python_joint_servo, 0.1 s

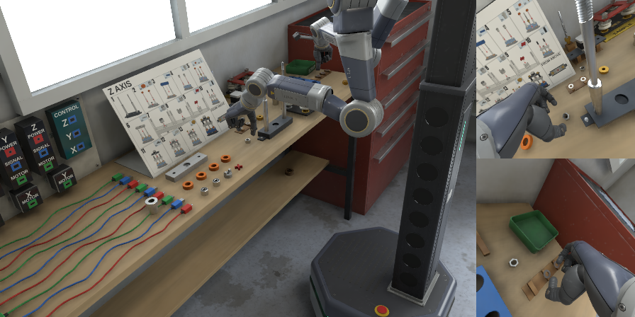R joints -21 28 56 75 -45 -61 39, 505 -415 45, 0 0 -100, 41 -91 0, 17, tips 17 24 106, 17 69 107, 7 43 74, -10 40 66, -22 39 59. L joints -46 -12 53 103 23 -60 -6, 428 222 53, -1 -17 -99, -100 2 0, 27, tips 15 -18 124, 15 -76 125, 6 -43 74, -10 -40 66, -22 -39 60. Torso joints 669. Base. Camera -366 1196 698, 56 -65 -51, -79 -61 -8
right.servo_j([-0.363, 0.480, 0.983, 1.311, -0.779, -1.058, 0.680])
right.gripper.move(0.017)
right.move_thumb(0.017, 0.024, 0.106)
right.move_index(0.017, 0.069, 0.107)
right.move_middle(0.007, 0.043, 0.074)
right.move_ring(-0.010, 0.040, 0.066)
right.move_little(-0.022, 0.039, 0.059)
left.servo_j([-0.800, -0.202, 0.917, 1.789, 0.397, -1.041, -0.105])
left.gripper.move(0.027)
left.move_thumb(0.015, -0.018, 0.124)
left.move_index(0.015, -0.076, 0.125)
left.move_middle(0.006, -0.043, 0.074)
left.move_ring(-0.010, -0.040, 0.066)
left.move_little(-0.022, -0.039, 0.060)
torso.move(0.669)
base.move(0.000, 0.000, 0.000)

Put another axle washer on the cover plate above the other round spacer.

right.servo_j([-0.360, 0.477, 0.983, 1.299, -0.780, -1.047, 0.687])
right.move_thumb(0.017, 0.025, 0.107)
right.move_index(0.017, 0.070, 0.107)
right.move_little(-0.021, 0.039, 0.058)
left.move_middle(0.006, -0.043, 0.073)
left.move_ring(-0.010, -0.040, 0.065)
